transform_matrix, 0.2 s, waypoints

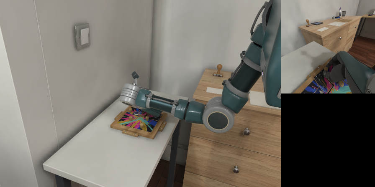R 463 -318 37, 29 -56 -78, -90 -44 -1, 2, tips 17 35 124, 16 59 125, 7 45 63, -10 43 56, -22 42 51. Base. Camera 167 529 550, 35 -83 -43, -92 -40 3
matrix: 0.336 -0.896 0.290 0.463 -0.700 -0.443 -0.560 -0.318 0.631 -0.015 -0.776 0.037; gripper: 0.002; thumb: 0.017 0.035 0.124; index: 0.016 0.059 0.125; middle: 0.007 0.045 0.063; ring: -0.010 0.043 0.056; little: -0.022 0.042 0.051
base: 0.000 0.000 0.000

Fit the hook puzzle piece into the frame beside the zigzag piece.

matrix: 0.339 -0.896 0.286 0.462 -0.702 -0.443 -0.557 -0.318 0.626 -0.012 -0.780 0.034; gripper: 0.000; thumb: 0.017 0.046 0.121; index: 0.017 0.049 0.122; middle: 0.007 0.045 0.064
